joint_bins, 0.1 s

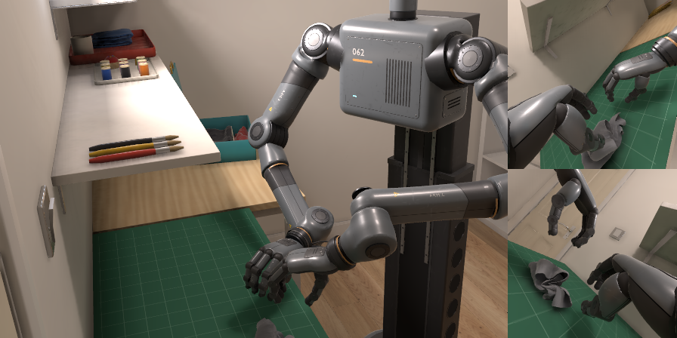R joints 26 27 -79 80 -59 -63 117, 543 7 860, 68 5 -73, 73 7 68, 32, tips 17 23 123, 26 71 125, 6 72 124, -15 72 121. L joints 22 49 -38 103 77 -41 -30, 566 121 919, 12 -23 -97, -48 84 -26, 40, tips 17 -18 123, 26 -75 125, 6 -75 125, -15 -76 121. Torso joints 757. Base. Camera 1245 792 1581, -61 -70 -38, -73 68 -6

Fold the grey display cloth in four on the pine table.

129 122 127 119 125 127 133 86 128 128 128 128 128 128 128 129 128 128 127 128 128 128 128 128 128 128 128 107 128 128 128 128 128 128 128 128 128 128 128 128 128 128 128 128
